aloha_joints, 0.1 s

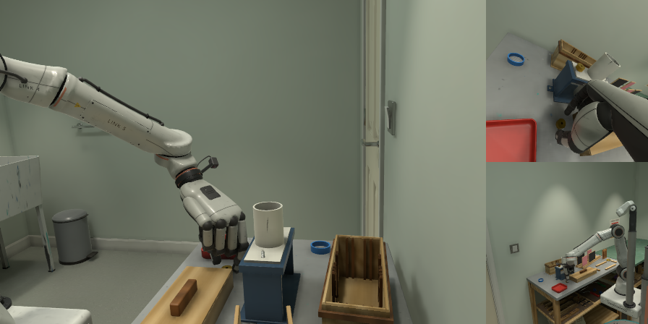R joints -48 6 117 -63 70 86, 481 273 855, 0 0 -100, 84 -55 0, 24, tips 22 36 177, 22 100 178, 9 63 93, -14 60 81, -31 58 74. Torso joints 367. Camera 685 -520 1245, -18 96 -19, 98 17 -6
[-0.835, 0.103, 2.038, -1.100, 1.217, 1.498, 0.18, 0.022, 0.036, 0.177, 0.022, 0.100, 0.178, 0.009, 0.063, 0.093, -0.014, 0.060, 0.081, -0.031, 0.058, 0.074, 0.367]

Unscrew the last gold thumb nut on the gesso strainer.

[-0.843, 0.074, 1.997, -1.133, 1.301, 1.433, 0.31, 0.022, 0.022, 0.177, 0.022, 0.112, 0.178, 0.009, 0.063, 0.101, -0.014, 0.059, 0.088, -0.031, 0.056, 0.080, 0.367]
